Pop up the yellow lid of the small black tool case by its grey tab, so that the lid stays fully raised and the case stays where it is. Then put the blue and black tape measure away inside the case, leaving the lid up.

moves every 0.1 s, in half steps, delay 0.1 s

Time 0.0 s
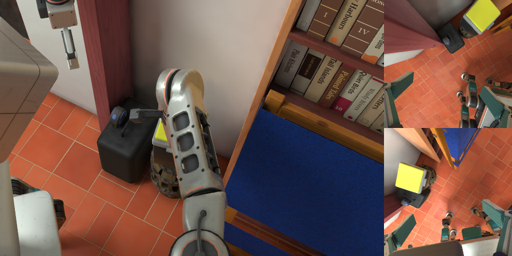C562 R511766373500600500528500404144e520696289 L442760442500600500528500404144e371655466

hold
L500506498496502496500
L503514494489506491500
L511530489484510482500
L520544482478514474500
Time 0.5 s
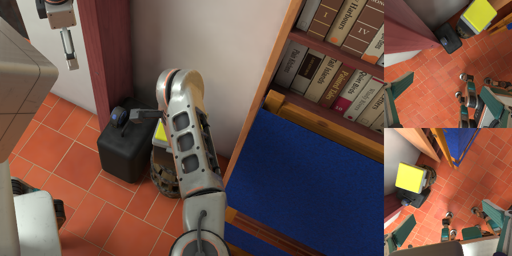C562 R511766373500600500528500404144e520696289 L442761441503600496526496404144e369657466

L535562473479518468500
L552574465481520464500
L568584458490520463500
L579588455495518463500
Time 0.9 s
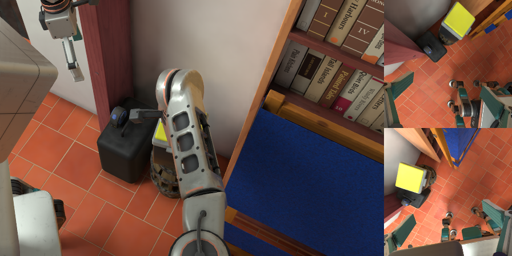C562 R511766373500600500528500404144e520696289 L449772437521596483513480403144e364668470

L585590450500516462500
L587590448500516462500
L589588448502516462500
L589588450502516462500
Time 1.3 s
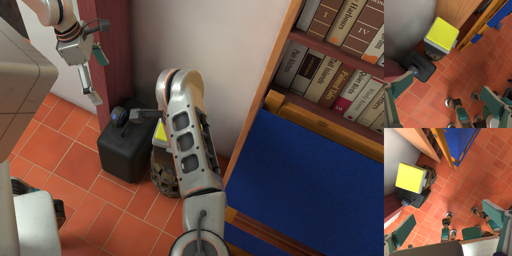C562 R511766373500600500528500404144e520696289 L464788428540589478497478403144e371689478

L589588450502516462500
L589590450502516462500
L589590452502514462500
L589590454504514462500
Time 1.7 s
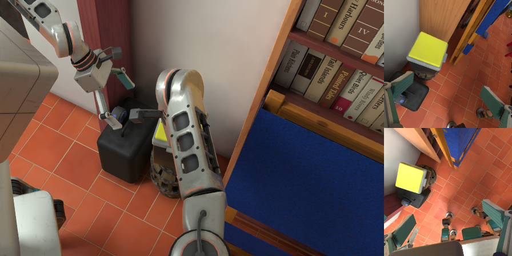C562 R511766373500600500528500404144e520696289 L480804419556579474482481404144e379714479

L584582462508514461500
L577574471512512459500
L566562482514510457500
L555552493518508458500
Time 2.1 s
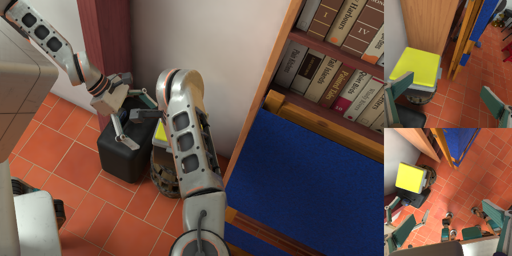C562 R511766373500600500528500404144e520696289 L495818412571565471470491405144e384738473

L546540502520504458500
L539532510524502460500
L533526515524500460500
L528522521526500460500
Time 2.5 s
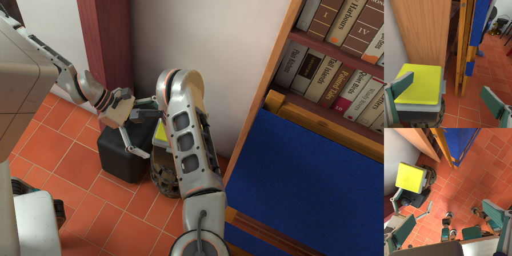C562 R511766373500600500528500404144e520696289 L503825412584549475465511407144e379756461

L526524523526500462500
L526526525526500462500
L528534525524502464500
L528546527520502464500
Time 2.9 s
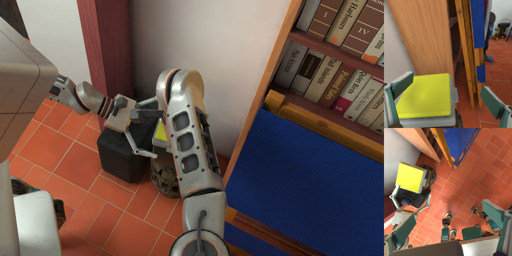C562 R511766373500600500528500404144e520696289 L508829415593531479469533411144e372772442

L526552527515504469500
L522554522508506479500e550548418
L516538518505504486500e544526456
L509522509
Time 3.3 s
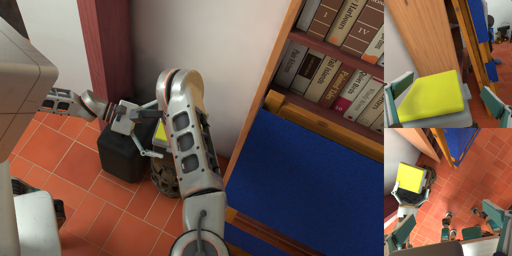C562 R511766373500600500528500404144e520696289 L512838420596517478473545415144e376784422

hold
hold
hold
L502502500
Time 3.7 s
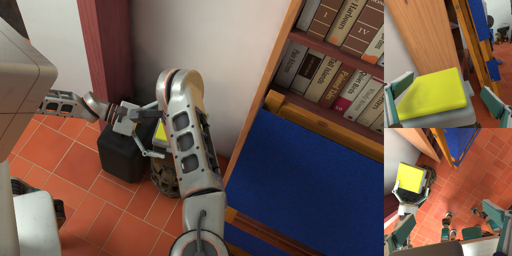C562 R511766373500600500528500404144e520696289 L513840421596515478474546415144e380786419

L514516503
L525532508
L529536515
L522528518
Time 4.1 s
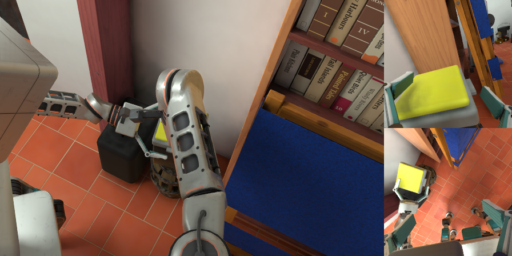C562 R511766373500600500528500404144e520696289 L516843422596515478474546415144e383787419

L516514522
L512508523
L504510516498500502500
L502514504494500501500
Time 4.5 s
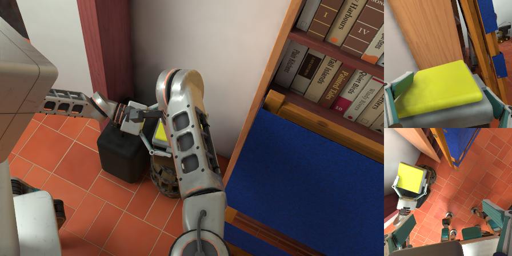C562 R511766373500600500528500404144e520696289 L519846425596515478474546415144e390787419

L499518494492500503500
L497520490489500505500
L495524487485500507500
L493526487483500508500
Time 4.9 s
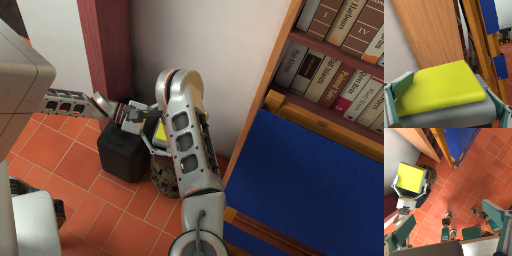C562 R511766373500600500528500404144e519696289 L519846426597514478474544414144e392787419

L491528485479502510500
L492530483477502512500
L490530479473502513500
L490530479468502515500
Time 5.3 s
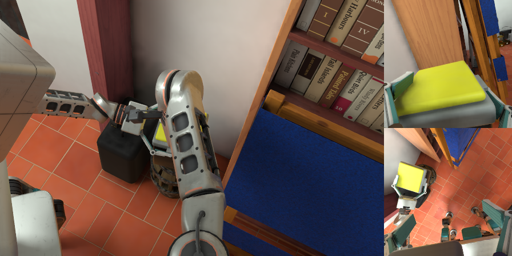C562 R511766372500600500528500404144e519696289 L519846425597513478475543413144e392787419

L490532481
hold
hold
hold
L489536485
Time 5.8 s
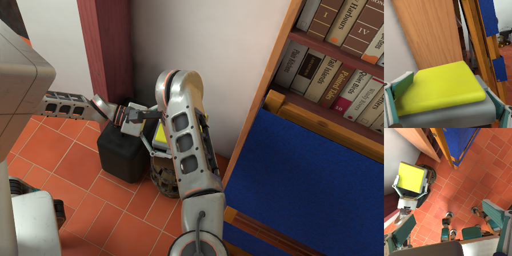C562 R511766372500600500528500404144e520696289 L519846424597512478475543413144e391788418

L490540483466504517500
L490542481464504517500
L488542479462504518500
L488542477460502518500
L488542475458502520500
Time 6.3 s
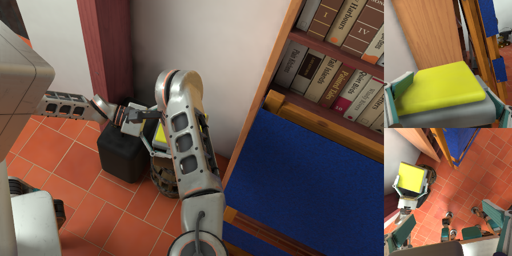C562 R511766372500600500528500404144e519696289 L519846424597512478475543413144e392787418

hold
L486544479460504520500
hold
hold
